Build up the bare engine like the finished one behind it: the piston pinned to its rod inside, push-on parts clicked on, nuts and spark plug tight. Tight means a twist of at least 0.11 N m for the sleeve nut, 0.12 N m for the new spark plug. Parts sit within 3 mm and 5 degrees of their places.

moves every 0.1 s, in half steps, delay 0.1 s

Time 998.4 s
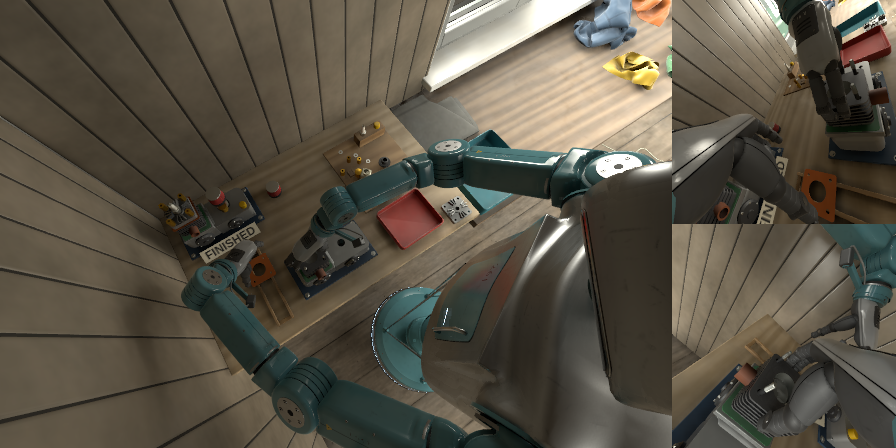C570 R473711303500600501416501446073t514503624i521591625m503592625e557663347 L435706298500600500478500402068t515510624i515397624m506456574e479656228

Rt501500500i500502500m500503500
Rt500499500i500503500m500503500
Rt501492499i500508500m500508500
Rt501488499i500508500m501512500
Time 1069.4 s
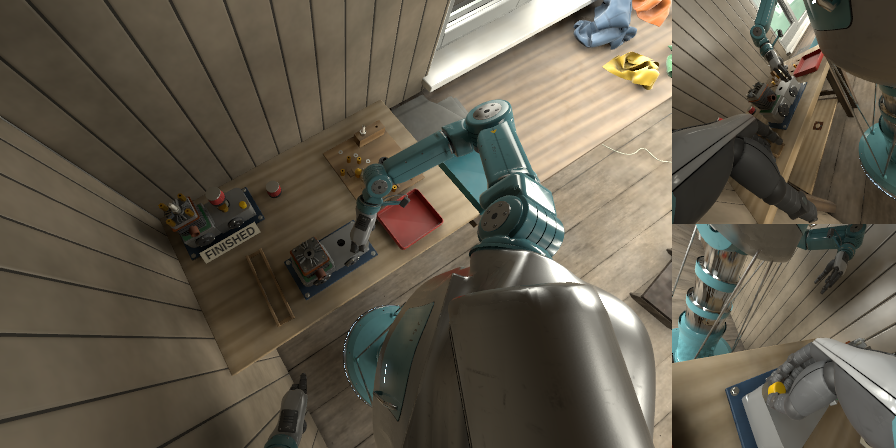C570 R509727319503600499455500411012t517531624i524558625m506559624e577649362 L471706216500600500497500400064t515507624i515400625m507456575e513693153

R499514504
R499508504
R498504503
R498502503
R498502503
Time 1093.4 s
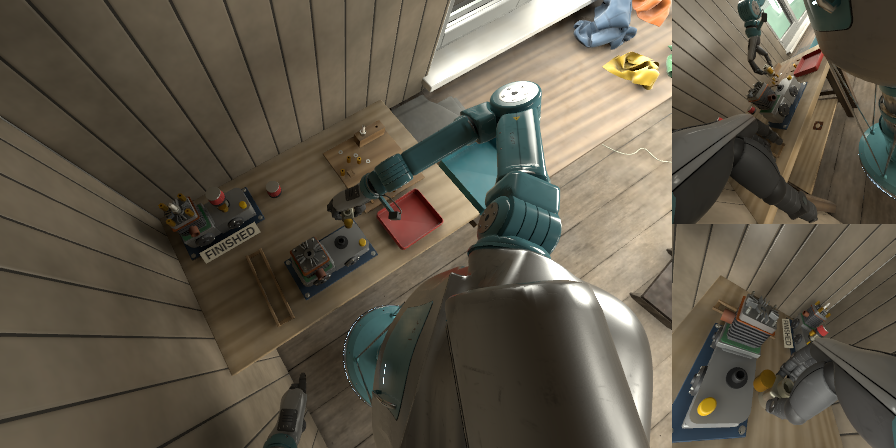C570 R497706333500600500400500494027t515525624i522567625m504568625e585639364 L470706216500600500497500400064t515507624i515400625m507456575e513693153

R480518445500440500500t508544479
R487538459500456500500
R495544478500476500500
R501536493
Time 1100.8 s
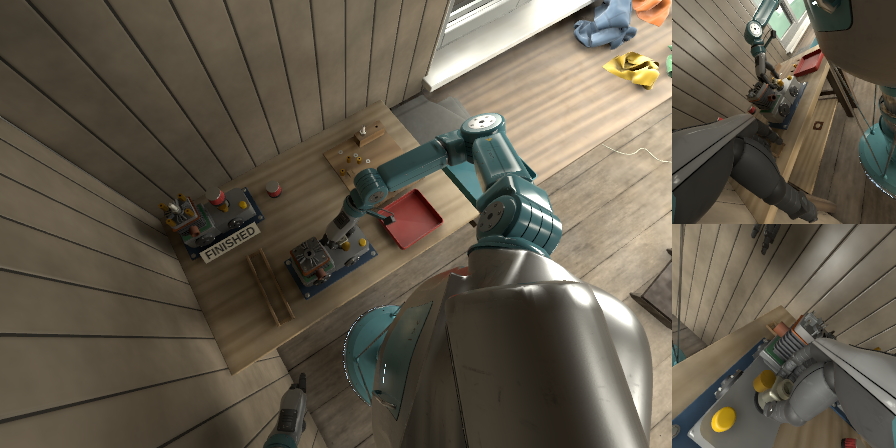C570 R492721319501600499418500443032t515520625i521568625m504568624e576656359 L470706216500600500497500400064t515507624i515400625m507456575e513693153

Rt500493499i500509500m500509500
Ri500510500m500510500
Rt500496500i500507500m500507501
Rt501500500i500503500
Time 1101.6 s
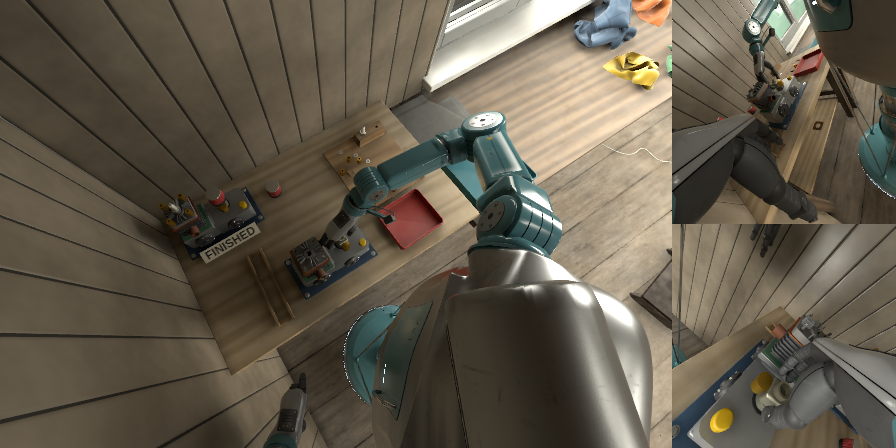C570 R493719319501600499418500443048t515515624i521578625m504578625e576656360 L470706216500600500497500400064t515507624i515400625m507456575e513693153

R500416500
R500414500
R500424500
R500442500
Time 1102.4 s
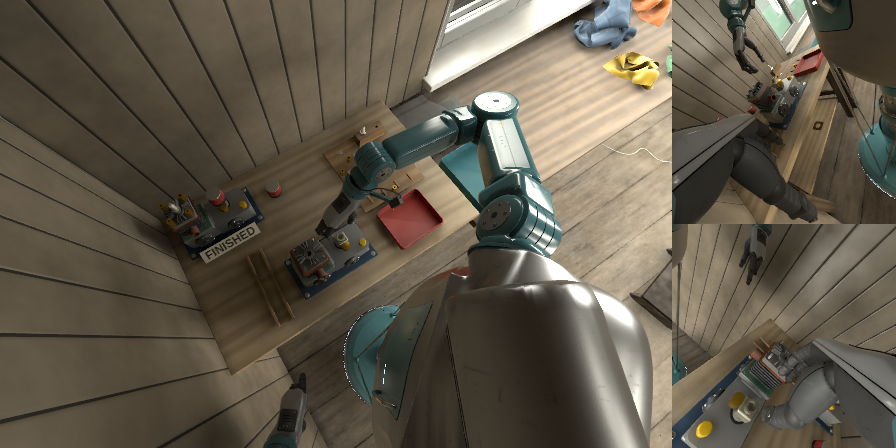C570 R493693319501600499418500443048t515515624i521578625m504578625e576645364 L470706216500600500497500400064t515507624i515400625m507456575e513693153

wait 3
Ri500502500m501501500
Rt500494501i500509502m501505501
Rt500484501i501515501m501514501
Rt500477500i502522500m502522501
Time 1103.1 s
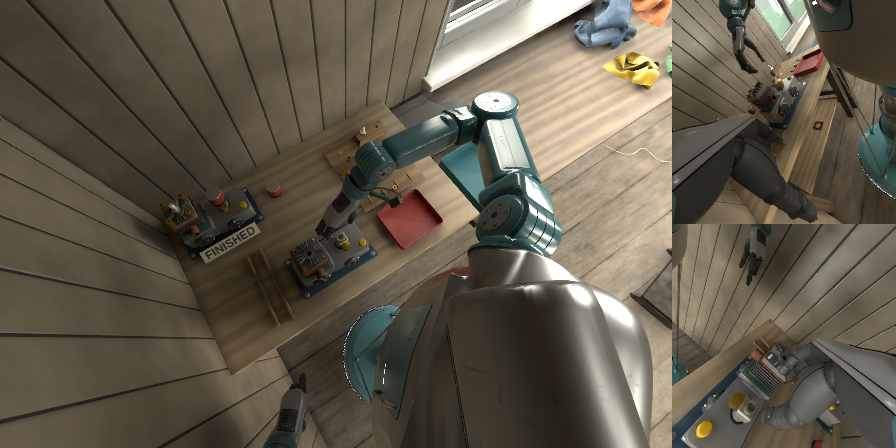C570 R493693319501600499418500443056t515511625i521584626m504581626e576645364 L470706216500600500497500400064t515507624i515400625m507456575e513693153

Rt500480498i502519498m502522499
Rt500488498m501515499
hold
hold
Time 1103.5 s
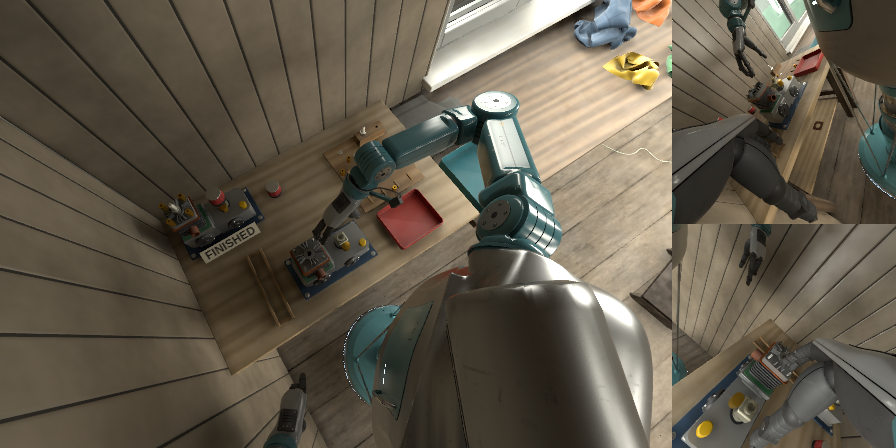C570 R493693319501600499418500443096t515489623i523605625m506605626e576645364 L470706216500600500497500400064t515507624i515400625m507456575e513693153

hold
R499486502t500505501i500492501m500495500
R496472505500502500500t500510501i500487501m500489500
R477476520500512500500t500512501i500487501m500489500
R456492539499522502500t500513500i501489500m500489500
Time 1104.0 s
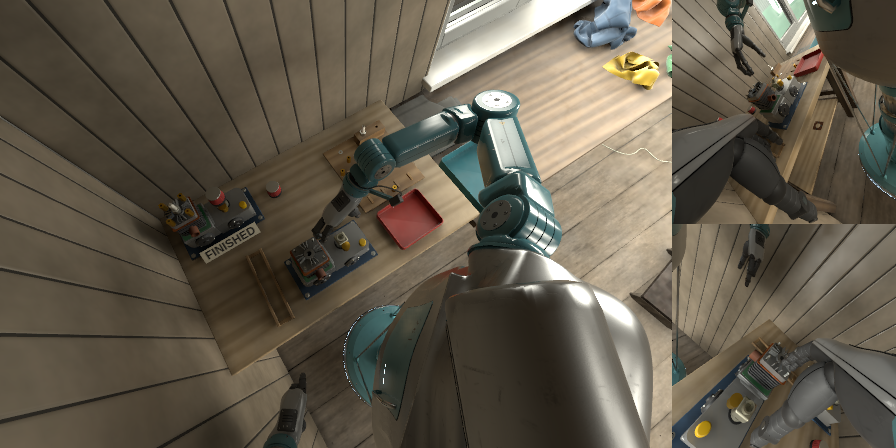C570 R492690319501600499417500444091t515493624i523597626m506601626e576644364 L470706216500600500497500400064t515507624i515400625m507456575e513693153

R439518554499530502500t500510500i501496500m500490500
R434540560502536501500t500505500i500497500m500495500
R433552562502536501500t500503500i500498500m500496500
R432552563502536504500t500508500i499496500e466536485
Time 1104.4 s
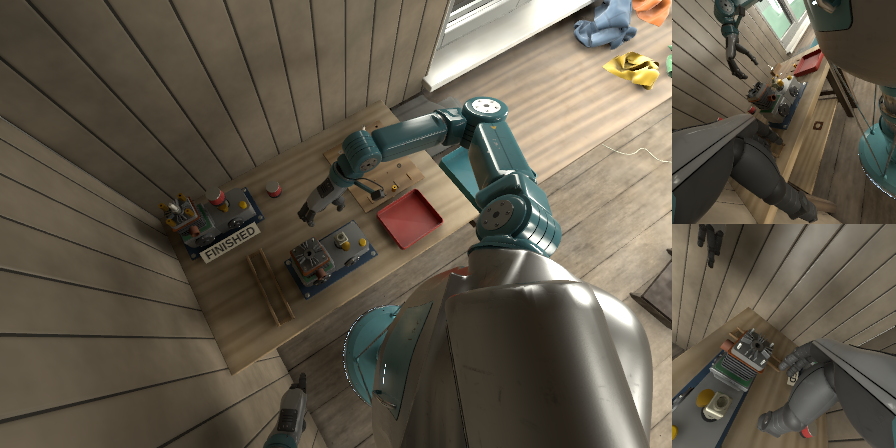C570 R481693329501600498408500461067t515506624i524588626m506589626e570649363 L470706217500600500497500400064t515507624i515400625m507456575e513693153

R432554563502538504500t500501500i500499500e461536484
R431554560502538504500t500507500i500497500m500496499
R431556560502536504500t500497500i500501500m501499500
R430552562502536504500
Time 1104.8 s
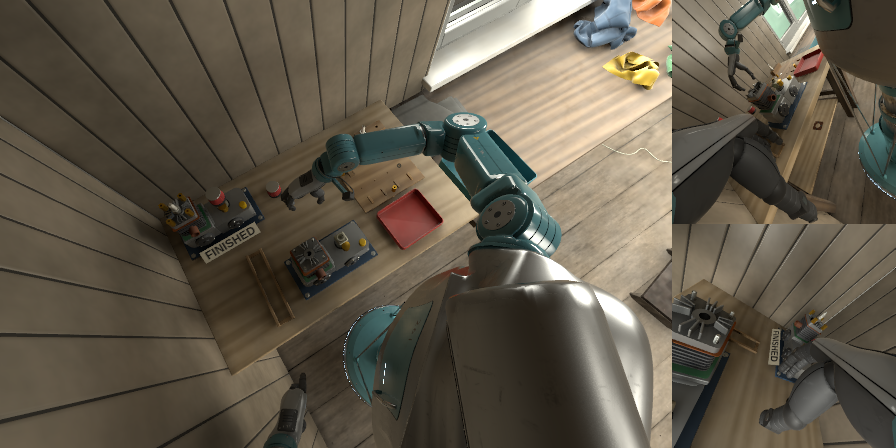C570 R467704342499600498401499487060t515510625i524585626m506586625e562657360 L471706216500600500497500400064t515507624i515400625m507456575e513693153

R433554562502538501500
R431554560503538502500m500501500
R430554562503536502500
R430554562502536504500
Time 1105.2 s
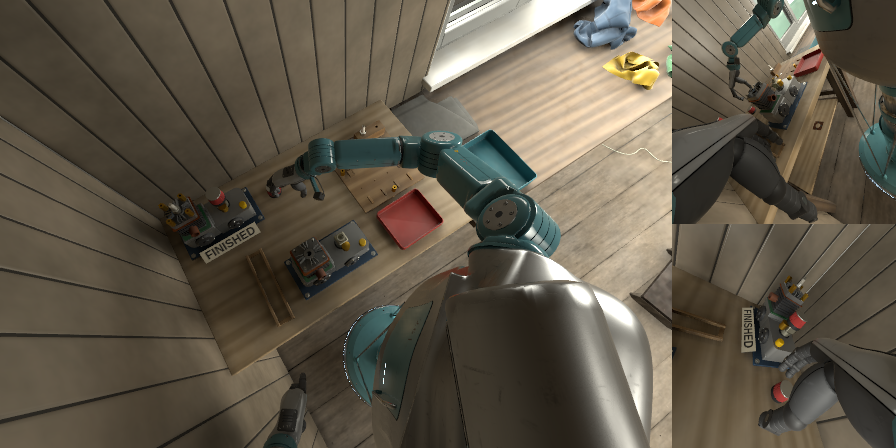C570 R453715355497600499401497514063t515508624i524586626m507586626e550665354 L470706216500600500497500400064t515507624i515400625m507456575e513693153

R434552560502536504500
R439548554503532502500
R455536541503524502500
R469524526503518502500
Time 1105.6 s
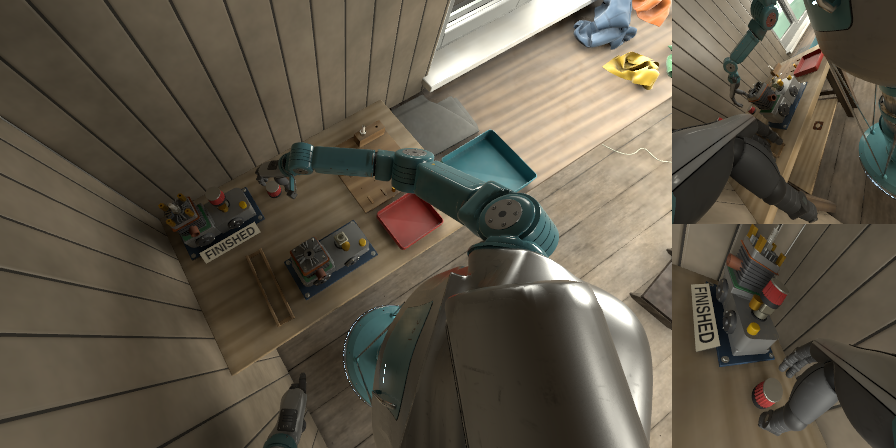C570 R439726367496600501407496537063t515508624i524586626m507587625e534668345 L470706217500600500497500400064t515507624i515400625m507456575e513693153

R483514517502510501500
R490508510502506501500
hold
hold
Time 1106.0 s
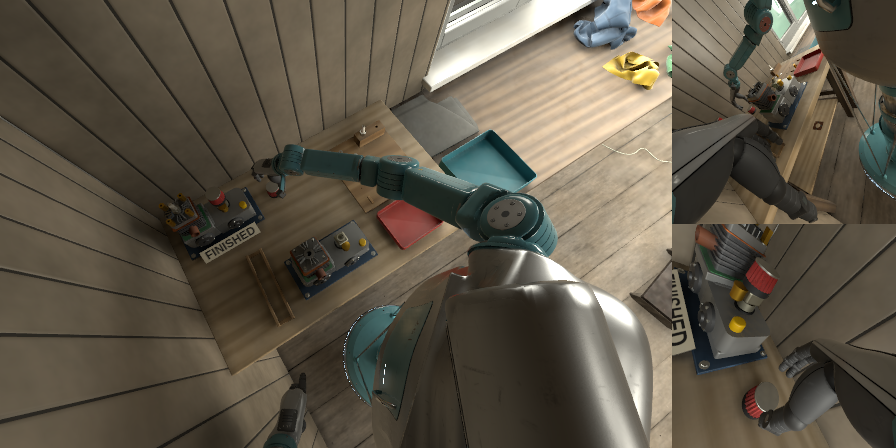C570 R434730371495600502411495545063t515508624i524586626m507587625e527667341 L470706216500600500497500400064t515507624i515400625m507456575e513693153

hold
hold
hold
R500510500
R500522500
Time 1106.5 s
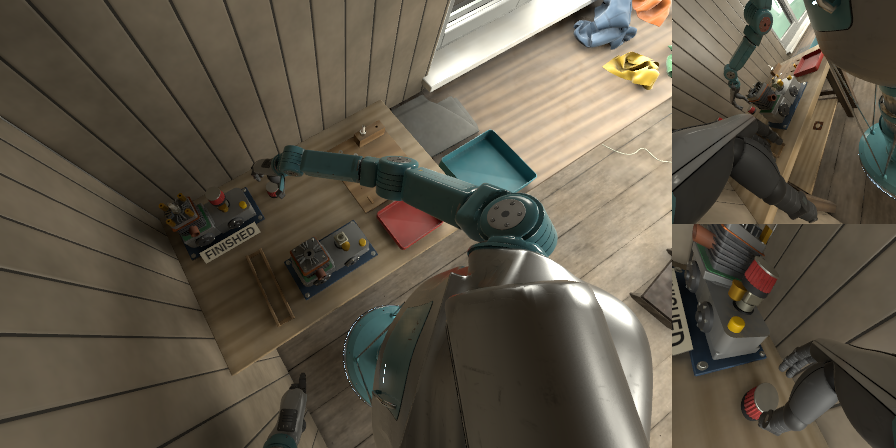C570 R434730371495600502411494546063t515508624i524586626m507587625e526667340 L470706216500600500497500400064t515507624i515400625m507456575e513693153

R499534502
R500540503501500498500
R500536500
R500526500
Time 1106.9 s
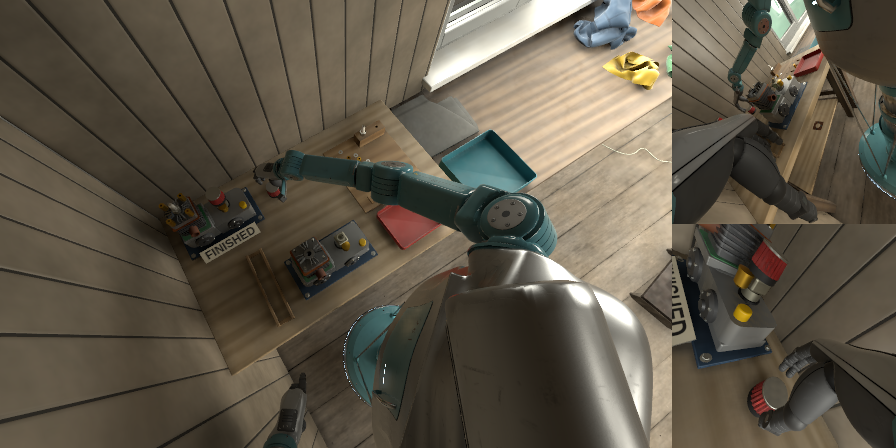C570 R434737372496600502411495546063t515508624i524586626m507587625e523667337 L470706216500600500497500400064t515507624i515400625m507456575e513693153

R500516500
R500510500
hold
hold
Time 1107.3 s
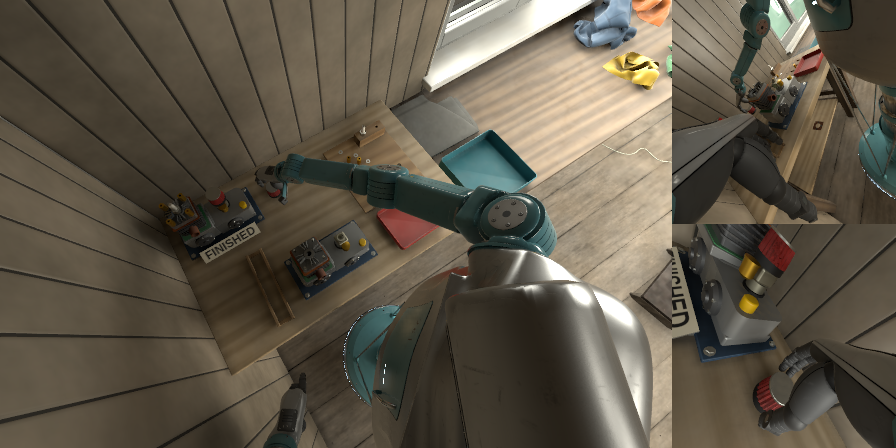C570 R434740372496600503411495546063t515508624i524586626m507587625e521667335 L470706216500600500497500400064t515507624i515400625m507456575e513693153

hold
Rt500505500i500496500m500495500
hold
Rm500495500
Rt500504500i500496500m500495500
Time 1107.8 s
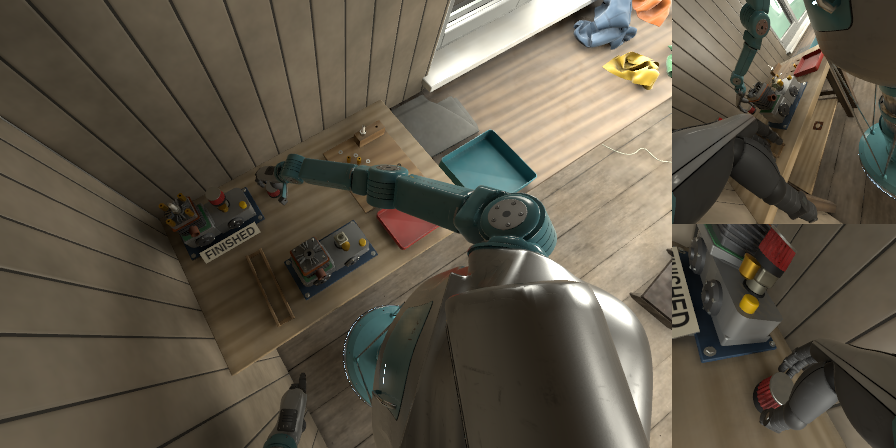C570 R434740371496600503411495546056t515512625i523583626m507582626e520667335 L470706216500600500497500400064t515507624i515400625m507456575e513693153

Rt500504500i500496500m500495500
Rt500504500i500496500m500495500
Rt500504500i500495500m500495500
Rt500504500i500495500m500495500
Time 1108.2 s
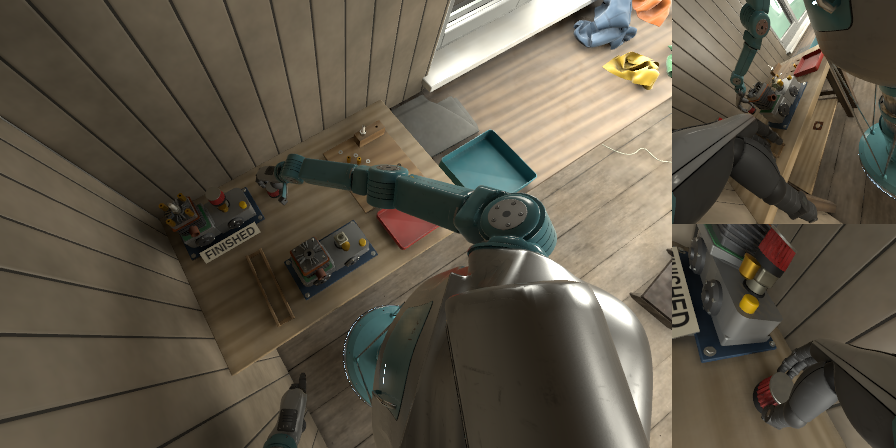C570 R434740372496600503411495546048t515515625i523579626m507577626e521667335 L470706216500600500497500400064t515507624i515400625m507456575e513693153

Rt500504500i500494500m500495500
Rt500504500i500494500m500498500
Rt500499500i500494500m500500499
Rt500505499i500497499m500497499
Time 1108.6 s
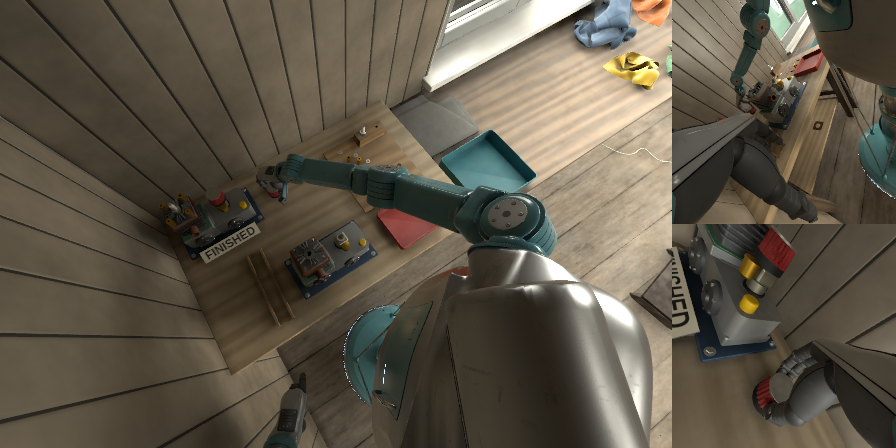C570 R434740372496600503411495546040t515518625i524573626m507573626e521667335 L470706216500600500497500400064t515507624i515400625m507456575e513693153

Rt501515497i499494498m500492498
Rt501517497
R500492500t502518496i499492498m499492497
R500476500500498500500t502519496m499491497
R508454493500494500500
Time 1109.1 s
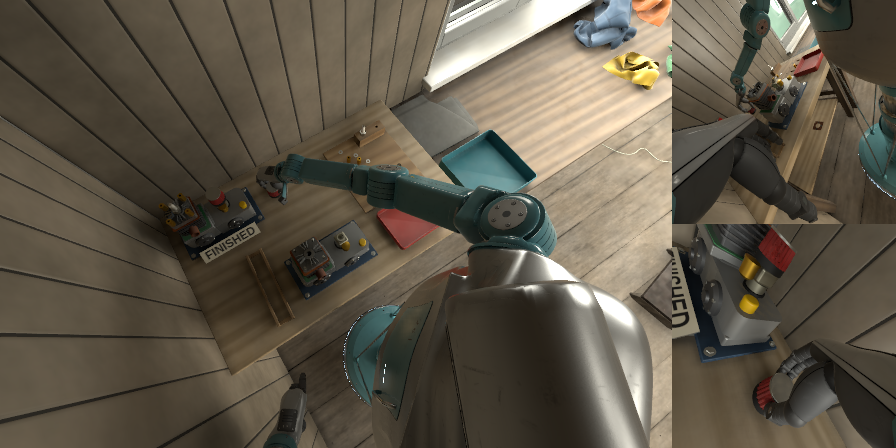C570 R434740371496600503411495546038t515519624i523572625m506572625e521667335 L470706216500600500497500400064t515507624i515400625m507456575e513693153

R522432482500486500500t501518496
R542424467498474499500t501520496i499491498m500490497e585498560
R565428444498460499500t501522495i499489498m500489497
R584436427498448499500t501525494i499488498m500488497
